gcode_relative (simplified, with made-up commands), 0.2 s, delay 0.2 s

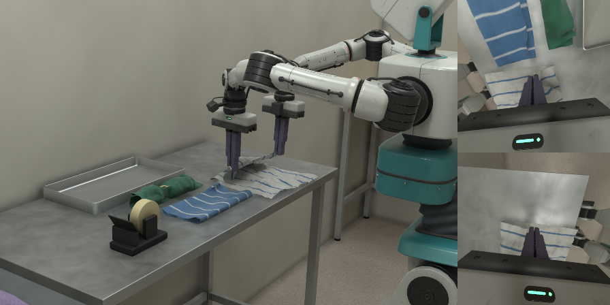R 535 -125 885, 2 3 -100, -100 7 -2, 2. L 566 93 879, 2 -4 -100, 100 -8 2, 3. Base. Camera -417 1601 1446, 53 -80 -28, -83 -56 3

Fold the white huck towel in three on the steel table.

T1 G91 G1 X-3.2 Y0.1 Z-6.5 A0.1 B0.4 C0.0 S2.8
T2 G91 G1 X-2.5 Y0.5 Z-6.8 A-0.1 B0.3 C0.0 S0.0
